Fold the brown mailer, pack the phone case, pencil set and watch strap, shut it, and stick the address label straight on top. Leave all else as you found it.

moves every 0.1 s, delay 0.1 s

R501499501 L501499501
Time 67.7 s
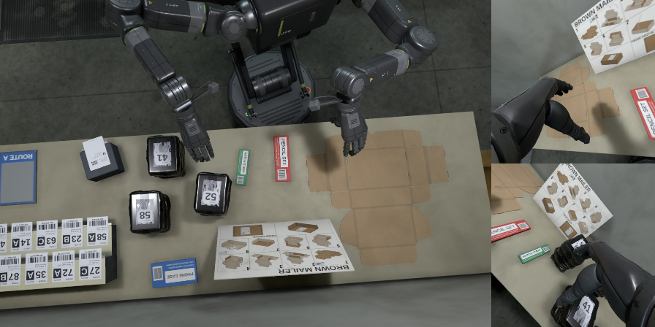C582 R463772307500600500539500408096t515488623i521606624m504606625r487607622l472604602e408728394 L571766309500600500461500592096t515512623i521394624m504394625r487393622l472396602e624744373

B500503498
B502511494
B504522487
B506534481
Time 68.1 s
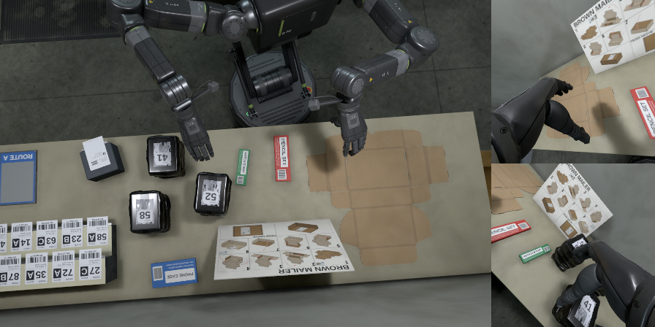C582 R463773309501600500538500407096t515488623i521606624m504606625r487607622l472604602e410728395 L571766309501600500462500593096t515512623i521394624m504394625r487393622l472396602e626744373

B508544475
B509552470
B511558466
B512564464
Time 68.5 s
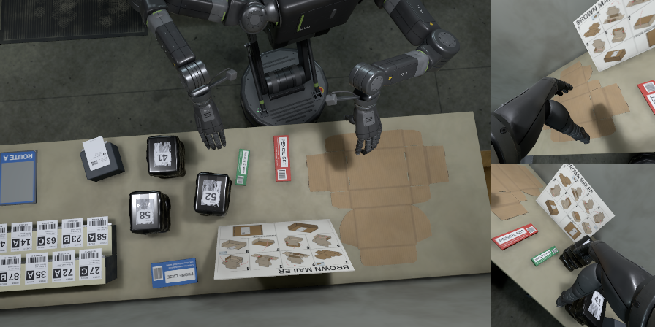C582 R474772319500600500530500405096t515488623i521606624m504606625r487607622l472604602e425728407 L583766311500600500470500595096t515512623i521394624m504394625r487393622l472396602e640744370

B513565463
B513566462
B512564463
B511561465
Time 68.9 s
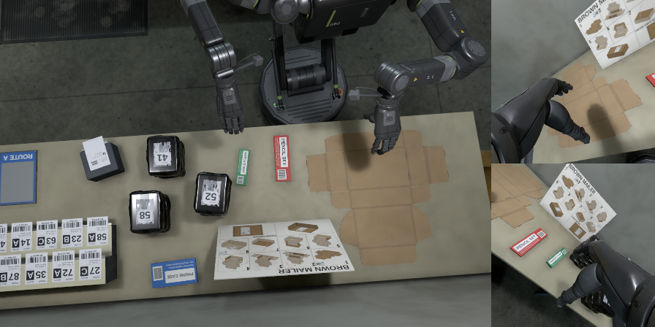C582 R490772331500600500520500402096t515488623i521606624m504606625r487607622l472604602e451728424 L597766311500600500480500598096t515512623i521394624m504394625r487393622l472396602e660744364

B510555468
B509548472
B507539478
B505530483
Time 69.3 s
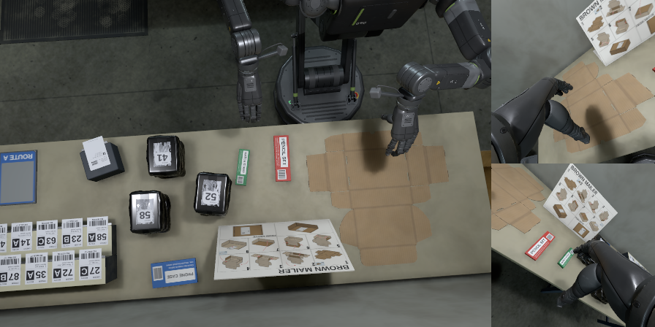C582 R505772340500600500511500401096t515488623i521606624m504606625r487607622l472604602e475728437 L609766310500600500489500599096t515512623i521394624m504394625r487393622l472396602e676744357

B503518490
hold
hold
hold
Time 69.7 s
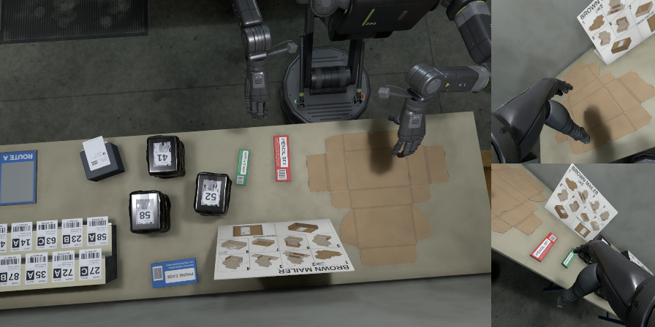C582 R509772342500600500508500400096t515488623i521606624m504606625r487607622l472604602e484728441 L612766310500600500492500600096t515512623i521394624m504394625r487393622l472396602e682744354

hold
hold
hold
hold
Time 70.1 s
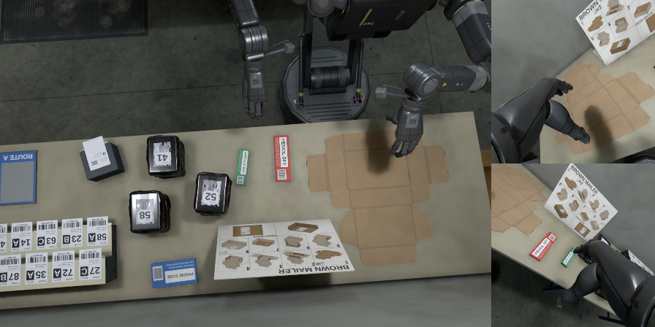C582 R508772342500600500508500400096t515488623i521606624m504606625r487607622l472604602e483728441 L611766310500600500492500600096t515512623i521394624m504394625r487393622l472396602e682744354

hold
hold
hold
R504501499 L504501499r500501500
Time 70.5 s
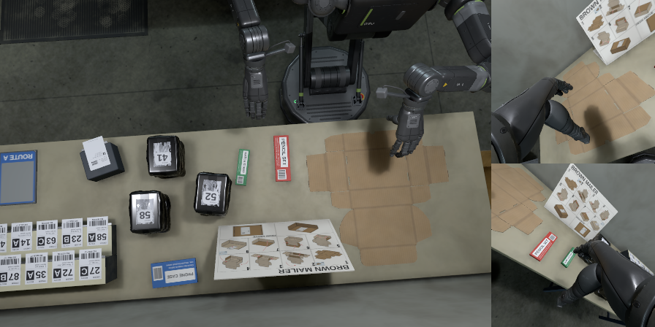C582 R508772342500600500508500400096t515488623i521606624m504606625r487607622l472604602e484728441 L611766310500600500492500600096t515512623i521394624m504394625r487393622l472396602e682744354

R519510490498497500500t500506501i500494501m500494500r500494500l500496502 L518512489498503501500t500494501i500506501m500506500r500506500l500504502e518506502
R535521481495494499500t500511501i500489501m500488500r500488500l500491504 L532525478495506501500t500489501i500511501m500512500r500512500l500509504e536516505
R544528475494493499500t500511501i500488501m500488500r500488500 L540532472494507501500t500488501i500512501m500512500r500512500e541523507
R545529474494493498500i500496500m500499500r500494500l500496502 L540532471495507501500t500494500i500504500m500501500r500506500l500504502e538525509
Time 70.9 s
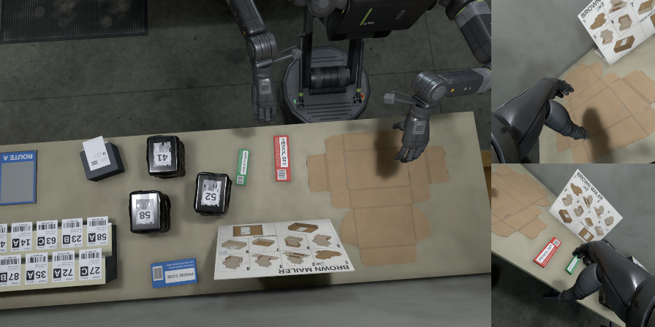C582 R517778337501600496513495401085t515497624i521596626m504597625r488597622l472598605e482730436 L620773304500600496497504600085t515503624i521404626m504403625r488403622l472402605e690747355

R543528476495493498500t500513501i500494501m500498500r500495500l501496502 L538531472495507501500t500487501i500506501m500503500r500505500l501505502e535524511
R540526478495493499500t500502500i500499500m500497500r500498500l501496502 L536529475494506501500t500498500i500501500r500502500l501504502
R533522482495494499500t500501500i500497500m500495500r500497500e492587456 L531524480495505500500t500499500i500503500m500505500r500503500
R525516486495496499500t500498499i500499499m500495500e501589465 L524518484496504501500i500501499m500504500
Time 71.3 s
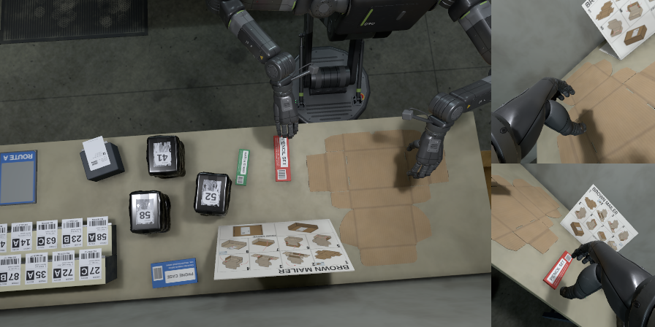C582 R535790327504599489524489403072t515505625i521591626m504593625r488592622l473593608e477746418 L636786292498599488507512599072t515495625i521409626m504407625r488408622l473407608e705757360

R522512488496497499500t500512500i500496500m500497500e509567470 L520514487497503501500t500488500i500504500
R523513488497497499500t500500499i500500499 L521515487497503501500t500500499i500500499
R530518485496495499500t500497500 L527520483496505501500t500503500
R536522481495494499500i500501500 L534526477494506501500t500506500i500499500
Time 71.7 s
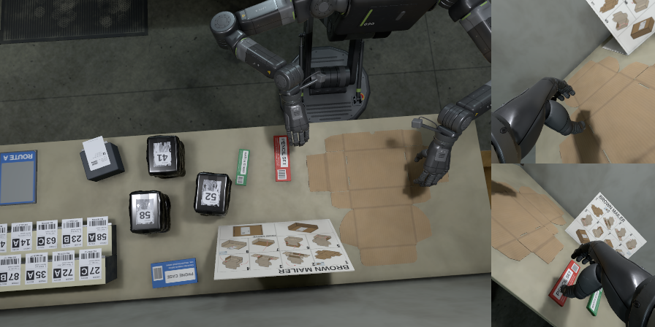C582 R544797321507598484528483405066t515508624i521589625m504590625r488590622l473592608e480776405 L644793286496599484512516598066t515492624i521411625m504410625r488410622l473408608e712763363

R539524479495494499500t500498500 L537529475494506501500
R538524479495494499500 L536529475495506501500
R535523481495494499500 L534526476495506501500e510511510
R534522482495494499500 L534526477494506501500
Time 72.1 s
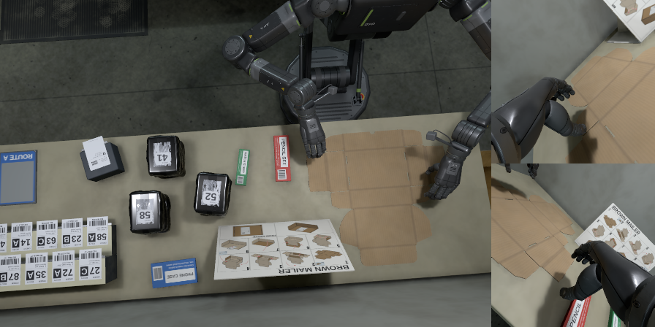C582 R560807312510597478536476410070t515504624i521589625m504590625r488590622l473592608e489793393 L659805275494597478521523595070t515496625i521411625m504410625r488410622l473408608e718770369

R533521482495494499500 L534526478494505501500
R532521483495495499500 L532526479495505501500
R522513489496497499500 L522516485
R509505497 L509505495498501500500
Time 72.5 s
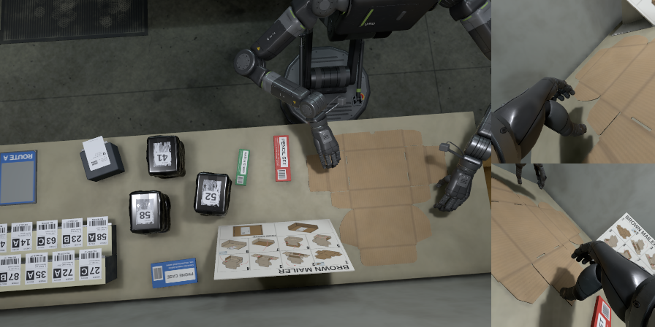C582 R574816304513595473542470415070t515504624i521589625m504590625r488590622l473592608e500803386 L673816266491595471528530591070t515496625i521411625m504410625r488410622l473408608e720775371

L500498501
hold
hold
hold
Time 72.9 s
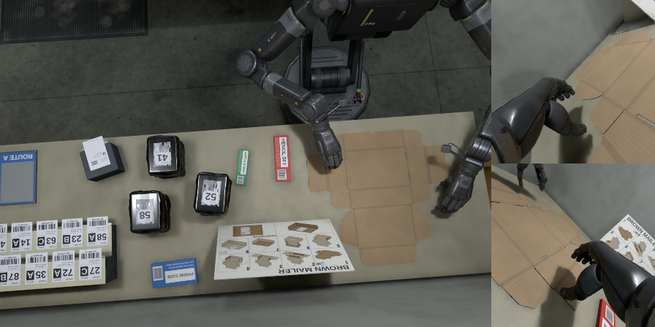C582 R575817304514595472543469415070t515504624i521589625m504590625r488590622l473592608e501805386 L674817265491595470528531591070t515496625i521411625m504410625r488410622l473408608e720776372

hold
R500498501
R500497501 L500498501
hold
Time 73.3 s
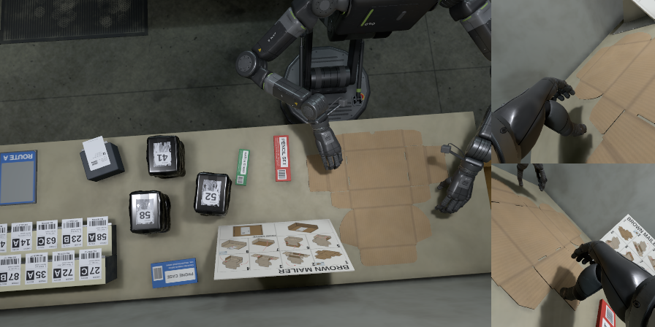C582 R575817304514595472542469415070t515504624i521589625m504590625r488590622l473592608e501805386 L674817265491595470528531591070t515496625i521411625m504410625r488410622l473408608e720776371

hold
hold
R502515500 L501514500
R504528499 L502528499500501500500
R504527499 L502528500
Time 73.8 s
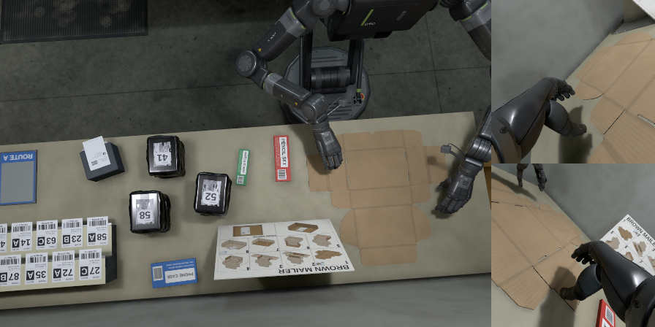C582 R575818303514595472542469415070t515504624i521589625m504590625r488590622l473592608e502806386 L674819265491595470528531591070t515496625i521411625m504410625r488410622l473408608e720777371

R502516499 L501515501
R504507498 L497506504
R505503499 L494504509
R503503509 L493504517
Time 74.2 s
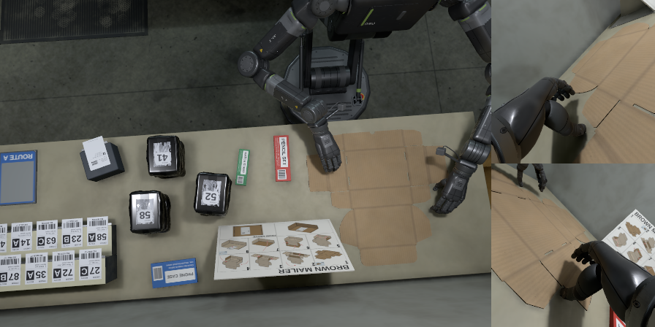C582 R577826303514595472542469415071t514504624i521589625m504590625r488590622l473592608e503809388 L674826265491595470529531590069t514494625i521411625m504410625r488410622l473408608e719780372

R500503522t503502501 L495503526t502503500e517502515
R498503531 L497503532t503505500e520502518
R497502533t504495500 L498503534t503508499
R497502533t503493500 L497503533t503509499
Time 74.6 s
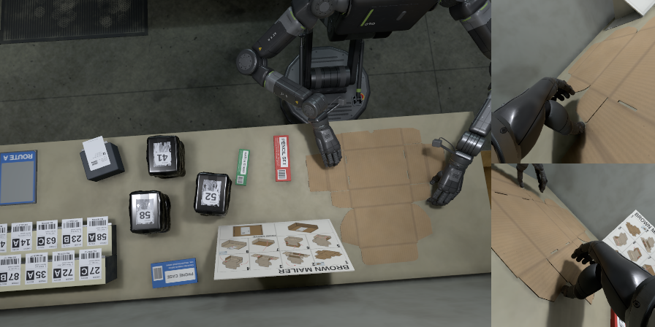C582 R577826309513595472543469415064t513510625i521589625m504590625r488590622l473592608e501809392 L671826274491595470529531590065t513490625i521411625m504410625r488410622l473408608e724781377

R497502529t503492500 L497502530t503510499
R499502519t502491500 L498502520
Rt502491499 Lt503509500
Rt502491499
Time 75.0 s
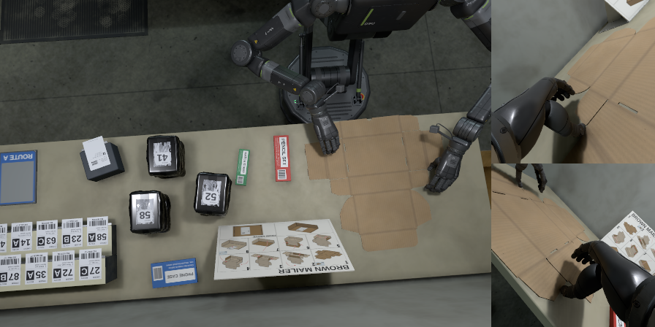C582 R575826320514595472542469415066t515508625i521589625m504590625r488590622l473592608e496808399 L670826285491595470529531590069t515495624i521411625m504410625r488410622l473408608e730783383

Rt502491499
hold
Rt502491500
R500501502 L500501502
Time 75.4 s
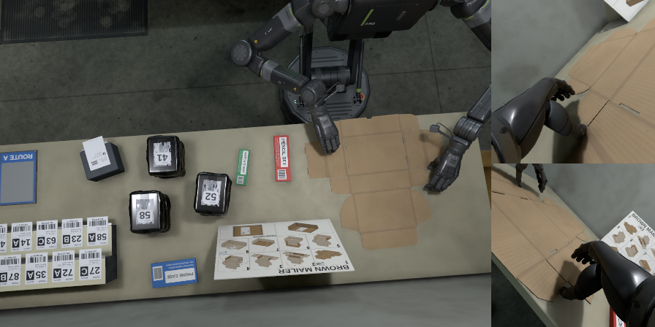C582 R575826320514595472543469415068t515506624i521589625m504590625r488590622l473592608e496808399 L670826285491595470529531590070t515496624i521411625m504410625r488410622l473408608e730782383

R498494503t502491499 L502489500
R498486504t500498500i500497500m500497500r500497500l500495501 L502476499500500500500t501509499i500497500m500497500r500497500l500498499
R500480505t499511500i500492500m500492500r500492500l500489501 L497471501500504499500t499508500i500491500m500491500r500491500l499493497
R503480506499501500500t498513500i500488500m500488500r500488500l500487500 L490479506502509497500t498507500i500489500m500489500r500489500l499491496
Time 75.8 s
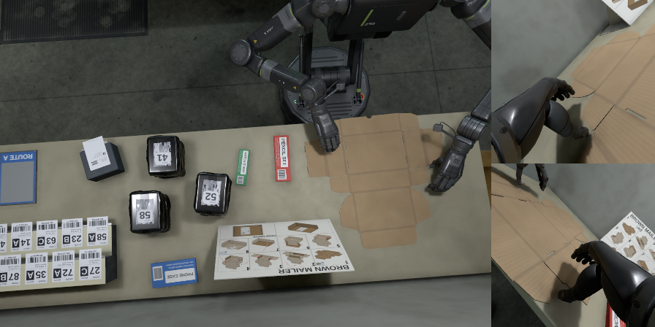C582 R575822321514595472542469415072t516501624i521587625m504588625r488588622l473588609e495806398 L671820284491595471530531590080t517504624i521409626m504409625r488408622l473407608e730780383

R508484508498501500500t499511500i500488500m500488500r500488500l500489500 L484490510503514496500t498503500i500492500
R514489510497502500500t499511500i500493500m500490500r500490500l500496500 L481498511504516496500t499500500
R518494510496502500500t500511500i500495500m500495500r500495500l500497500 L480501511504517496500e495490492
R522497509496503501500t500503500i500496500r500497500 L479501512504517496500
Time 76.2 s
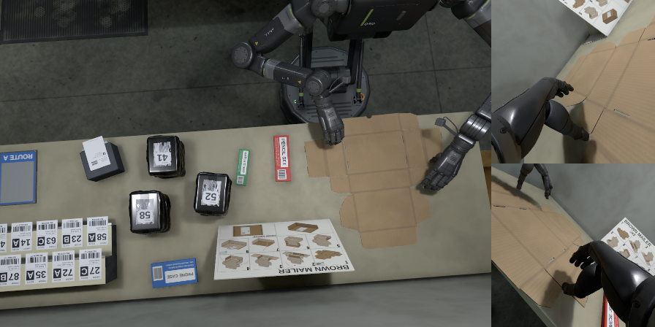C582 R579817324513594469540466415042t515517625i521574625m504573625r488574622l473576609e497807396 L664817288491597477549524584094t515508624i521398626m504399625r488399622l472399604e730776381

R524499507496503501500t501516497i500488498m500494499 L478501512504517496500
R526501506495503500500t500502500i500499500m500499500 L479502512504517495500
R528501507495503500500t501511498i500496499m500497499 L479502512504517495500
R530502509495503501500t500495501i500505501m500502500 L479501512504517496500
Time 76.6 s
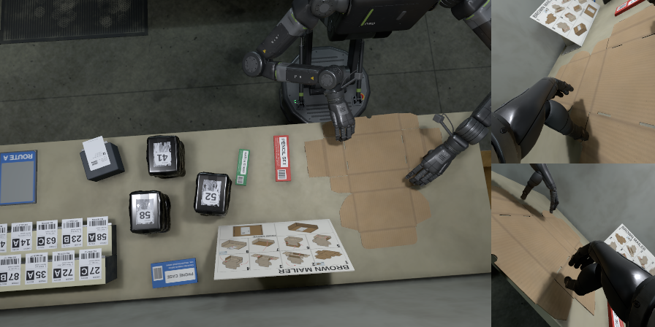C582 R589817327511592462537461416027t515527624i521568625m504570625r488572622l473574609e507816393 L655818293493599485570516570094t515508624i521399626m504399625r488398622l472399604e726773376

R530501510495504501500 L479501512504517496500
R530502512495504500500e534519495 L479502512504517495500
R530502516495503500500e533517498 L479502512504517495500
R529502519495503501500e533517502 L478501512504517496500
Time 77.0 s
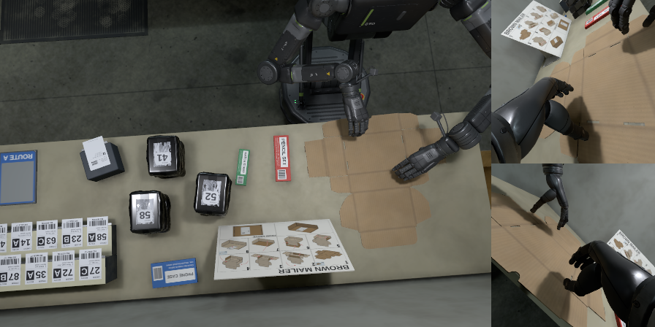C582 R602818331508589455533455417033t515523624i521571626m504571625r488572622l473574609e522825391 L646820298497600493586507551094t515508624i521399626m504399625r488398622l472399604e721773371

R526501523495503501500 L478501512503517496500
R523502525495503500500 L478501512503517495500
R521502526495503500500 L478502512504517495500
R518501525496503500500 L480502511504515496500
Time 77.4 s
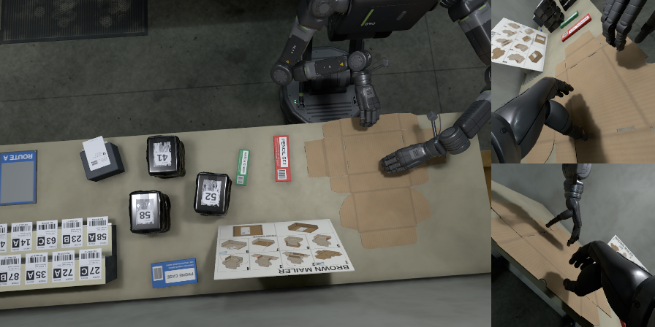C582 R612819341506586449529449419033t515523624i521571626m504571625r488572622l473574609e535832393 L637821303502600498596499528094t515508624i521399626m504399625r488398622l472399604e713773365

R511500516 L487500508502510498500
R504500507499501500500 L495499503501504499500
hold
hold
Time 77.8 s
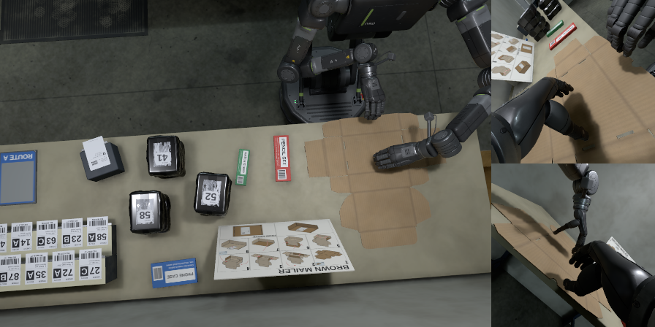C582 R616819346504584446527447420033t515523624i521571626m504571625r488572622l473574609e542835397 L633821305505600501599495516094t515508624i521399626m504399625r488398622l472399604e707773362

R496511499499499500500e485497502 L503513495500498500500e500502500
R493522498498498500500 L505525491500496500500
R490528497498498500500 L504524493
R491525498498498500500 L500514498
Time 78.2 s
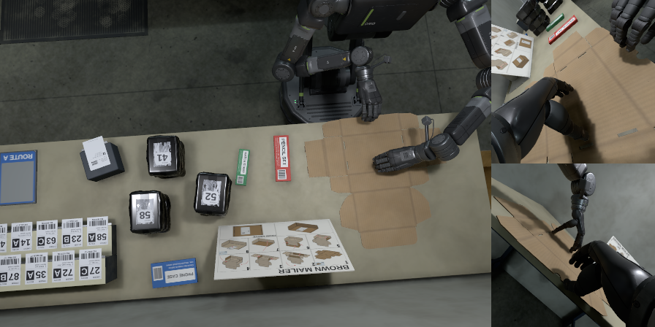C582 R615825345505583444528445421033t515523624i521571626m504571625r488572622l473574609e536834399 L634828302505600502598495519094t515508624i521399626m504399625r488398622l472399604e706775362

R494516500 L501512501
L501514501m499498501
R500500495 L502514501
R501500490 Lm499497502
